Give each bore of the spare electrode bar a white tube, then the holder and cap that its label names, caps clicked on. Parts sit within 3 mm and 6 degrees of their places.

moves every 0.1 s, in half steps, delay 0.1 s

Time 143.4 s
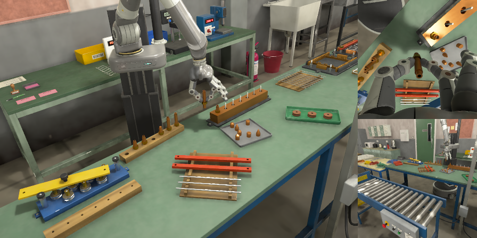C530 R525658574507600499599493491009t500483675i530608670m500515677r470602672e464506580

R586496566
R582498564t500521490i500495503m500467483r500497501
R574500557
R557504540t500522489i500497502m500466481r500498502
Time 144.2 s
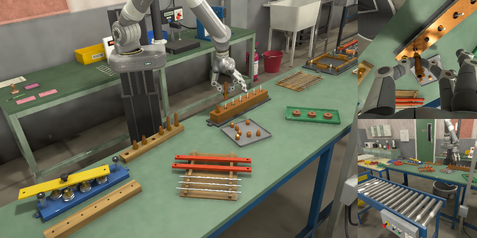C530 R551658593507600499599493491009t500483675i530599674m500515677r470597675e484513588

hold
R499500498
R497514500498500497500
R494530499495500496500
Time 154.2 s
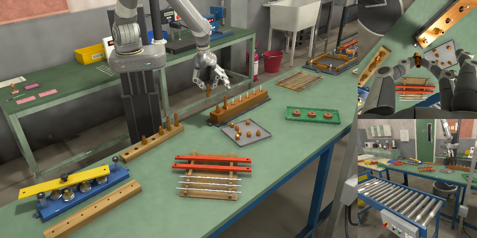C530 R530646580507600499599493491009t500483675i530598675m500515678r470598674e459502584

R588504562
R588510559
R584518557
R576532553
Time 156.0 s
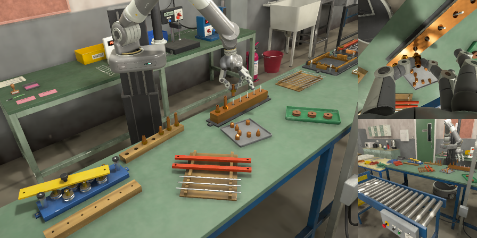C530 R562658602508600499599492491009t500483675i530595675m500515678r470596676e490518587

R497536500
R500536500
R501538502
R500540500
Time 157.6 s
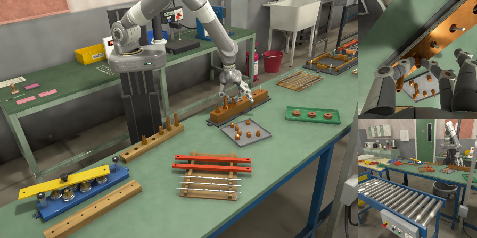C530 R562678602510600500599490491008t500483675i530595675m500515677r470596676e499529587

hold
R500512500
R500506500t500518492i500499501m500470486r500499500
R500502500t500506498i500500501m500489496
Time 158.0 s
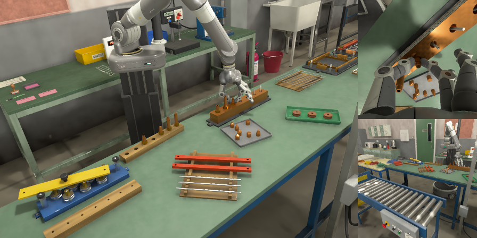C530 R562678602510599500599490491008t500484675i530595675m500515677r470596676e499529587

R500498500t500499500i500500499m500501500r500501500
Rt500498500i500500499m500502500r500501500
R500496500t500497500m500503500
R500480500t500496500i500501500m500503500
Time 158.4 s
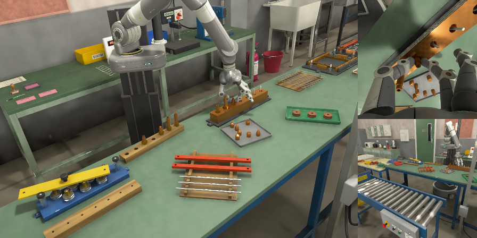C530 R562678602510600500599490491013t500481675i530594676m500518678r470596676e499529587

R499460498t500495500i500515493m500504500r500514492
R496442498i500517491r500517490
R489434496i500520488r500516490
R467440485i500516489r500516489
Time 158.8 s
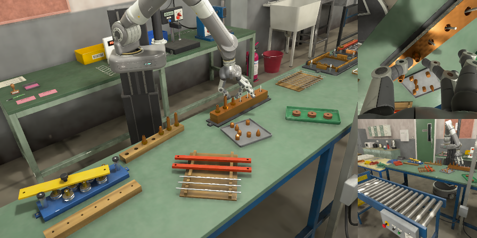C530 R562671602510600500599490491020t500477675i530603672m500521678r470603673e495524587

R439454471501502502500i500511491m500501500r500513490
R417470459501504502500t500499501i500506495
R407482455501506502500i500504497r500503497e434462482
R404492454500506503500r500505496e438466484
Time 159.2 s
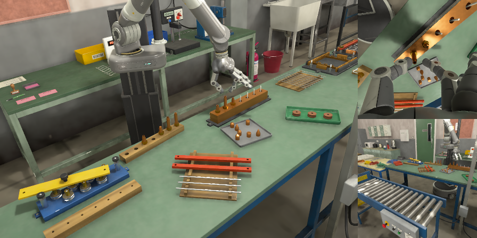C530 R552659597510599500599490490023t500476675i530621660m500522678r470622660e482513586

R406496453500506503500
R406500453501506502500r500503497
R403504453501506502500i500502498
R403506453500506503500i500502498
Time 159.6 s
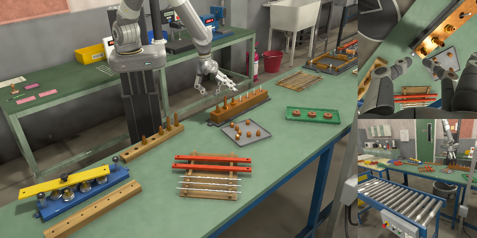C530 R528658585509600499598491485025t500475676i530623659m500523678r470625657e468506583

R406508453500508503500
R407510455500508503500
R404510454498506501500
R403512453498506501500i500503497
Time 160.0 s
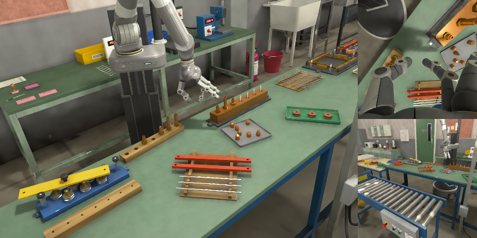C530 R507659575508600499597492479025t500475676i530623659m500523678r470624657e456502581

R406514453500506503500
R411516457501506502500
R419518461
R440518472498502501500
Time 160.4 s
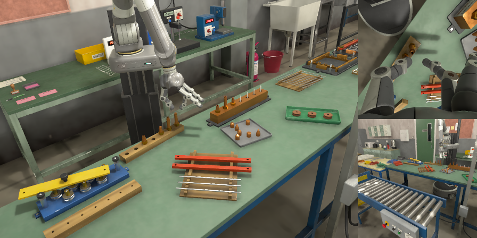C530 R485662565508600499596492475025t500475676i530622659m500523678r470624657e446501578

R463514480
R486506491500502503500
hold
R499500498
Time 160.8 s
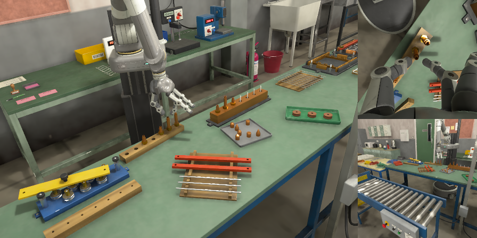C530 R476665560508600498596492474025t500475676i530622659m500523678r470624657e442503575

hold
hold
hold
R501500502
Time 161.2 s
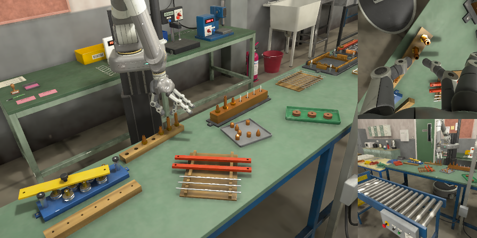C530 R476666560507600498596493474025t500475676i530622659m500523678r470624657e443503575

hold
hold
hold
R498520501
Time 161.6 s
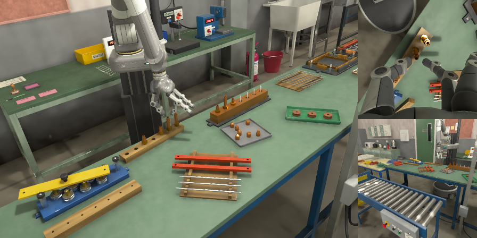C530 R476666560507600498596493474025t500475676i530622659m500523678r470624657e443503575

R498540501
R500548500
R500548500
R498548501t500505500i500502498m500496500
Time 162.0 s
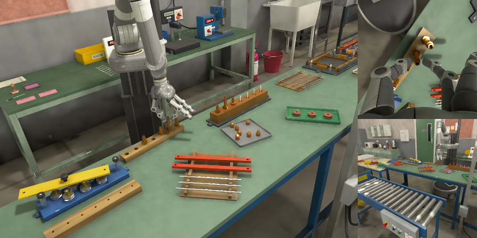C530 R476674560507600499596493473025t500475676i530622659m500523678r470624657e453507572

R500544500t500506500m500495500
R502536499t500506500m500495500
R499520498t500506500m500495500
R499506498t500506500m500495500
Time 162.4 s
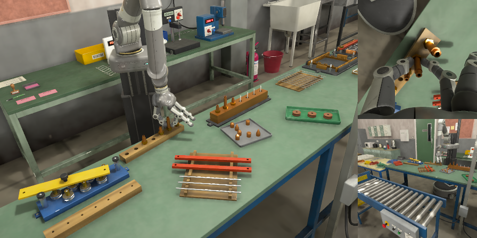C530 R476683560507600499596493473016t500480676i530621660m500519678r470624657e469515571

Rt500504498m500493497
Rt500504498i500501499m500491497r500497503
Rt500507497m500489496r500495504
Ri500499500m500489496r500494505
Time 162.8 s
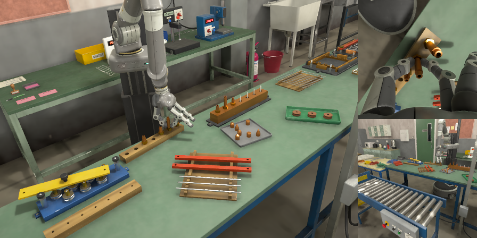C530 R476684560507600498596493474011t500482676i530621661m500517678r470623658e470516571

R498496501t500508497i500499500m500488496
R500482500t500509497m500487495r500495504
R501464502t500510497i500502498m500486495r500495504
R500452503t500510496i500503497m500485494r500495504
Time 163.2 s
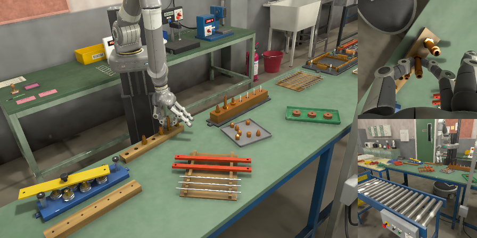C530 R476681560507600498596493474010t500483676i530614666m500516678r470617663e468515571

R498448501t500511496i500503497m500484494
R500444497m500482493r500497502
R506432501t500512495i500504497m500481492e403460524
R514424509e426456547
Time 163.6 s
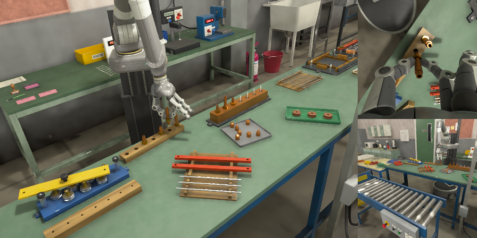C530 R476668560507600498596493474010t500483676i530612668m500516678r470612667e450506574

R542430526t500514495i500504497m500479491r500498501
R570440538t500514494m500478490r500497502
R587456543
R594470547t500515493i500501499m500476489r500497502
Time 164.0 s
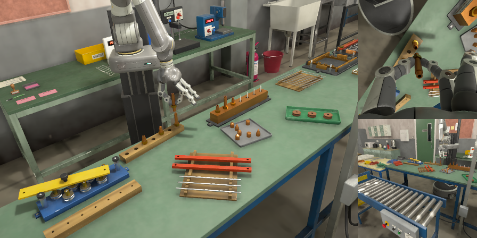C530 R487653566507600497596493474009t500483676i530613666m500516678r470610669e441497585

R597480550t500516493m500475488r500497502
R597486550t500517493i500501499m500473488
R595492551m500472487r500497501
R594496550t500518492i500502498m500471486r500498501
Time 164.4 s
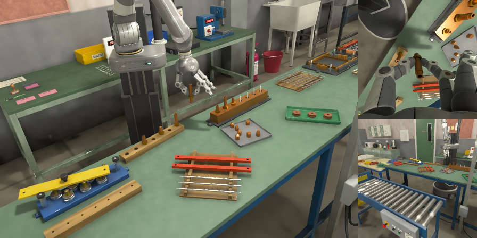C530 R509649577507600498596493473009t500484676i530610669m500516678r470607671e451497590

R594498550m500470485r500498501
R595500551t500519491i500503498r500498501
R597504550t500520491i500504497m500469484r500497501
R597506550t500521490m500468483r500497502
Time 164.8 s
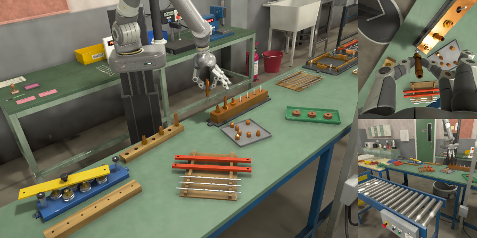C530 R530649589506600498596493473009t500484676i530609670m500516678r470603672e464501590

R594508550i500501499m500467482r500498501
R593508548t500522490i500497502m500466482r500498501
R594512550t500523489i500495503m500465481r500497501
R592516551i500495503m500464480
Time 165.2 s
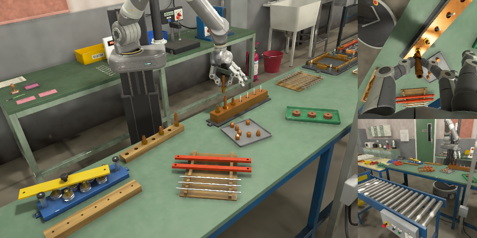C530 R552652600506600498596493473009t500484676i530610669m500516678r470600673e480508592

R587518547t500524488i500496503m500463479r500498501e563546511
R579520543t500525488i500495503m500462478r500498501
R556522528i500497502m500461477r500497502
R533520518t500525487i500501499
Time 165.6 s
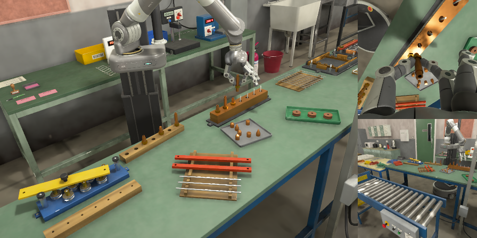C530 R569656609506600498596494473008t500484676i530605672m500516678r470598674e495519595

R515510507i500500499r500498501
hold
R499498498i500496502r500499500
Ri500494503
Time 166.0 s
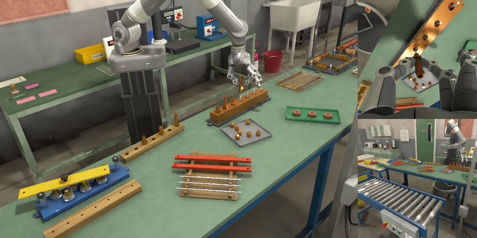C530 R574659611507600498596493473008t500484675i530603672m500516678r470595676e499522596

hold
hold
Rt500525488i500496501
R497498500
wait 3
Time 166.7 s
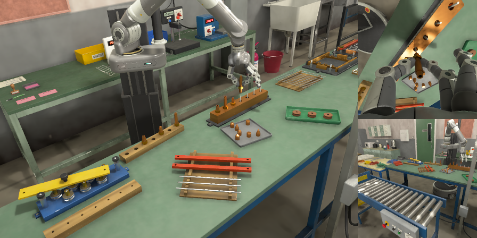C530 R574658611507600498596493474008t500484675i530594676m500516678r470595676e498522596

R498516501499500498500
R498532501
R498536501
R500534500
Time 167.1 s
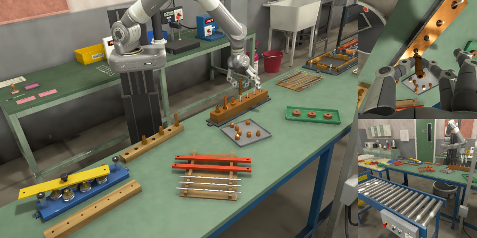C530 R573663611508600498596492474008t500484675i530594676m500516678r470595676e500524596

R500538500
R500538500
R500534500
R499526498
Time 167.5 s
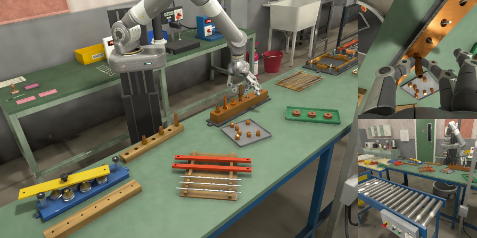C530 R574672611508600498596492474008t500484675i530594676m500516678r470595676e504529596

hold
hold
R500504500
hold
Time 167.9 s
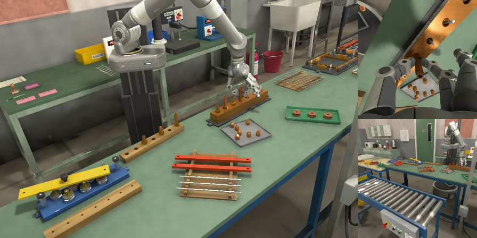C530 R573674611508600498596492474008t500484675i530594676m500516678r470595676e505530596

R500506500
R500516500
R500528500
R500534500
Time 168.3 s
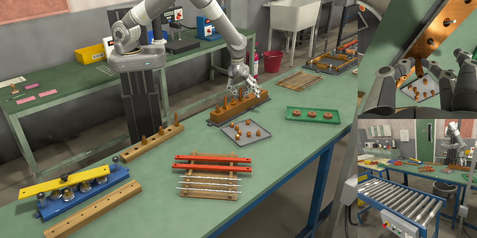C530 R573676611508600498596492474008t500484675i530594676m500516678r470595676e506531596

R499534498
R497524500
hold
hold
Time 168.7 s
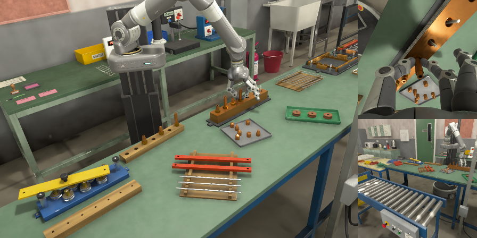C530 R573678611509600498596491474008t500484675i530594676m500516677r470595676e507533597

R499528498
R499530498
Rt500525487m500461479
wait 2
R499520498
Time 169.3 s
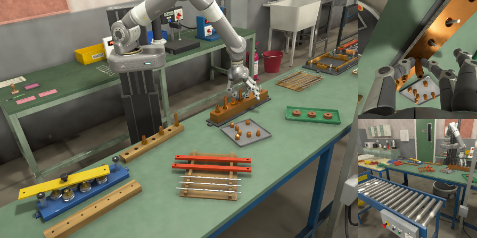C530 R573678611509600497596491474008t500484675i530594676m500516677r470595676e507533597

R499510498t500519492m500470486
R499504498t500507497m500489496
R500500500t500499500m500501500
R500498500t500498500m500502500
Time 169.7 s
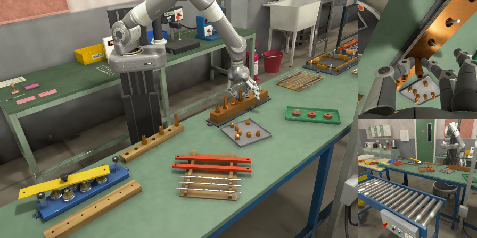C530 R573678611508600498596491474010t500483675i530594676m500516678r470595676e507533597

R500496500t500497500m500502500
R499480498t500496500m500503500
R499460498t500496500i500502499r500502499
R498440501i500509496r500508496
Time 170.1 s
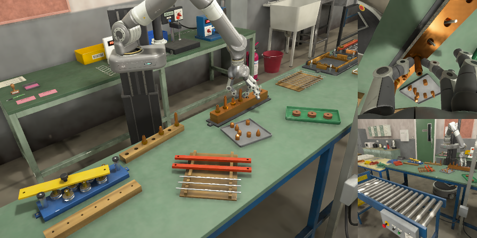C530 R574675611508600498596492474017t500480675i530594676m500520678r470595676e506532597

R498426501t500497500i500519490m500502500r500518490
R496428498i500518490r500520488
R486438491i500516489r500518488
R461454474t500498500i500512491m500501500r500511492
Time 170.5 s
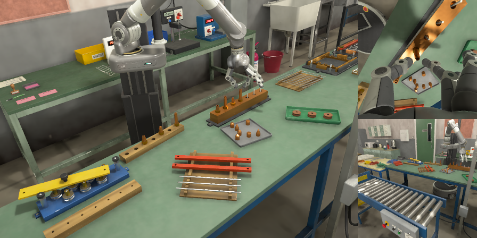C530 R573659611508600498596491474022t500476675i530613666m500522678r470613666e499522597

R434470454i500509493r500508494e443460473
R417484442i500506495r500505496
R412494435
R414502437
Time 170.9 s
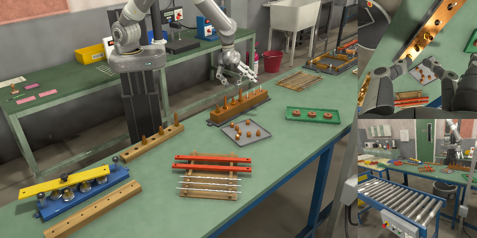C530 R558653600509600498596491474024t500475675i530623658m500522678r470624658e487513592

R414506437i500501499r500502498
R411508434
R410510435
R411510437
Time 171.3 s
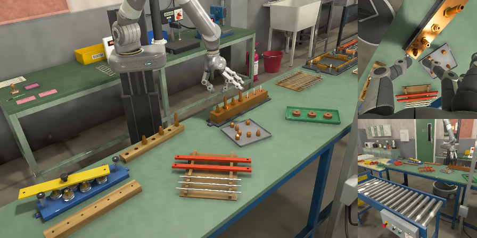C530 R538655586508600498596491474024t500475675i530624657m500522678r470623659e474507587

R412512438
R410514439
R409516441
R408514443
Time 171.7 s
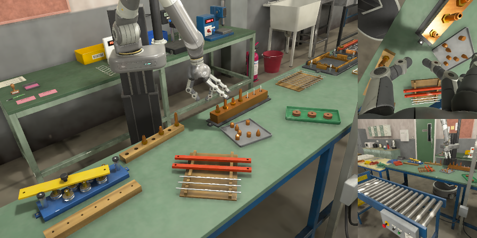C530 R518658572508600498596491474024t500475675i530625657m500522678r470623659e463504582

R407516445
R407518445
R408518446
R406518447
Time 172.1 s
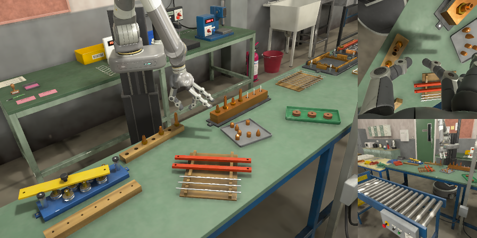C530 R497661560508600498596491474024t500475675i530625657m500522678r470623659e451504577

R405518449
R404520451
R404520451
R406520450
